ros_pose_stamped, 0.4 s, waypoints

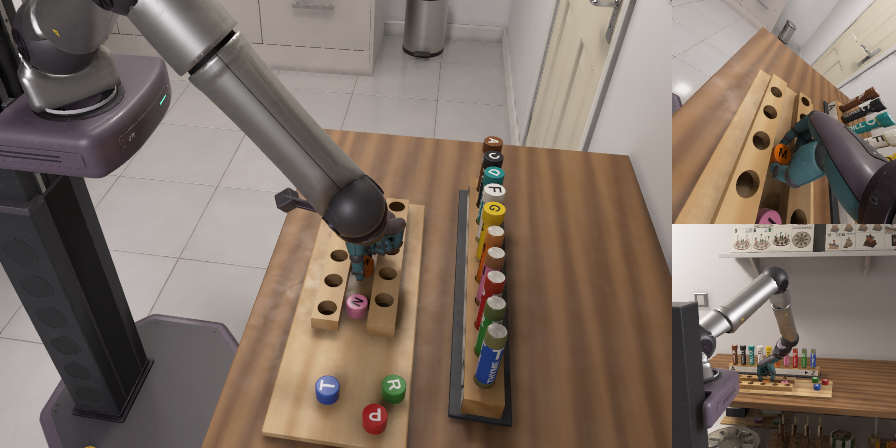R 536 -90 29, 0 0 -100, 16 99 0, 17, tips 15 24 125, 15 67 126, 6 43 74, -10 40 66, -21 39 59. Base. Camera 613 -753 685, -14 74 -65, 98 18 -1
pose: {position: {x: 0.5365, y: -0.0899, z: 0.0291}, orientation: {x: 0.079, y: 0.997, z: 0.000, w: 0.001}}
gripper: {position: 0.0169}
thumb: {thumb_x: 0.0152, thumb_y: 0.0236, thumb_z: 0.1246}
index: {index_x: 0.0154, index_y: 0.0674, index_z: 0.1261}
middle: {middle_x: 0.0061, middle_y: 0.0434, middle_z: 0.0741}
ring: {ring_x: -0.0102, ring_y: 0.0402, ring_z: 0.0659}
little: {little_x: -0.0213, little_y: 0.0392, little_z: 0.0593}
base: {forward: 0.0000, left: 0.0000, turn_left: 0.000}

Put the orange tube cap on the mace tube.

pose: {position: {x: 0.5367, y: -0.0898, z: 0.0287}, orientation: {x: 0.079, y: 0.997, z: 0.000, w: 0.000}}
gripper: {position: 0.0013}
thumb: {thumb_x: 0.0152, thumb_y: 0.0278, thumb_z: 0.1237}
index: {index_x: 0.0153, index_y: 0.0609, index_z: 0.1244}
middle: {middle_x: 0.0062, middle_y: 0.0435, middle_z: 0.0702}
ring: {ring_x: -0.0102, ring_y: 0.0402, ring_z: 0.0629}
little: {little_x: -0.0214, little_y: 0.0392, little_z: 0.0560}
base: {forward: 0.0001, left: 0.0000, turn_left: 0.000}
